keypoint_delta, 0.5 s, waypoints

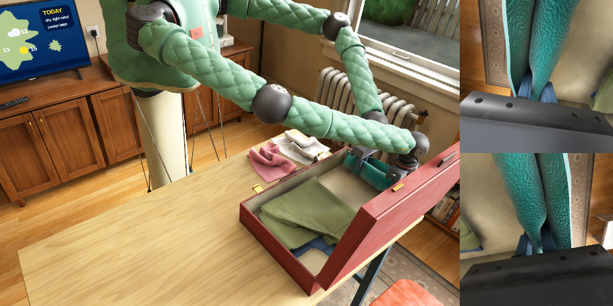R 604 871 865, 0 100 0, 82 0 58, 17. L 517 871 989, 0 100 0, -82 0 -58, 16. Base. Camera 939, 0 63 78, 100 -1 0

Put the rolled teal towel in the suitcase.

R500513500503500503496500498 L500512500503500503496500498 B500500500
